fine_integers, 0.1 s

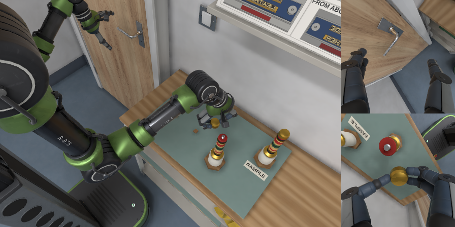R 503 -355 1041, -1 0 -100, -82 58 1, 27, tips 0 -22 129, 12 22 131, -12 22 131. L 530 258 1117, 64 10 -76, -61 -53 -59, 126, tips 0 75 145, 12 -74 147, -12 -74 147. Base. Camera 80 -552 1775, 39 39 -83, 68 -73 -2
50323,-35535,104110,14439,-27825,-45,2693,0,-2173,12861,1151,2249,13083,-1152,2211,13107,53025,25824,111734,-23084,12203,-7765,12610,0,7518,14543,1151,-7406,14654,-1152,-7406,14654,0,0,0

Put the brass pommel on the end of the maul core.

49408,-38721,107837,14400,-27749,-337,1213,0,-1042,12393,1151,1049,12564,-1151,1103,12588,52995,25830,111743,-23082,12200,-7762,12610,0,7519,14542,1152,-7410,14652,-1151,-7410,14652,10,5,1
